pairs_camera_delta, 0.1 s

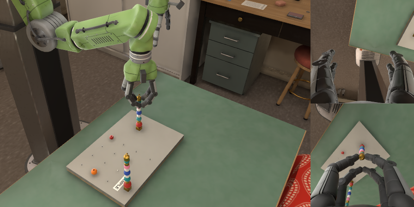R -46 -9 909, -4 77 64, 98 -11 19, 10, tips 18 -14 146, 18 13 146, -18 6 144, -18 -6 144. L 8 -262 1112, -4 77 64, -34 59 -73, 126, tips 18 74 147, 18 -74 147, -18 -74 147, -18 74 147. Base. Camera 726, 4 -77 -63

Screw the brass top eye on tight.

R: position x=-9 y=+0 z=+0 rotation rx=-1.1 ry=+22.5 rz=+18.6 grip=-10 thumb thumb_x=+0 thumb_y=+7 thumb_z=-3 index index_x=+0 index_y=-10 index_z=-4 middle middle_x=+0 middle_y=-6 middle_z=-3 ring ring_x=+0 ring_y=+6 ring_z=-3 | L: position x=+0 y=+0 z=+0 rotation rx=+0.0 ry=+0.0 rz=+0.0 | base forward=+0 left=+0 turn_left=+0.0
